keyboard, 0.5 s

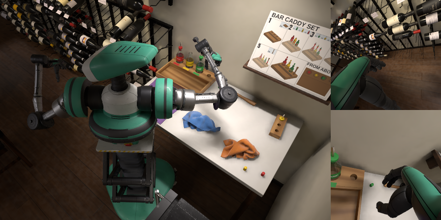R 281 952 1152, -1 100 0, 91 1 42, 44, tips 15 17 124, 23 76 125, 6 76 125, -10 41 66, -22 39 60. L -660 966 1109, 0 100 0, -3 0 -100, 96, tips 15 12 123, 21 -106 124, 4 -106 125, -13 -107 122, -28 -104 102. Base. Camera 1169, -1 77 64, 100 1 0

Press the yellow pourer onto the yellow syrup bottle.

R> d9 f5 s25 i1 x1
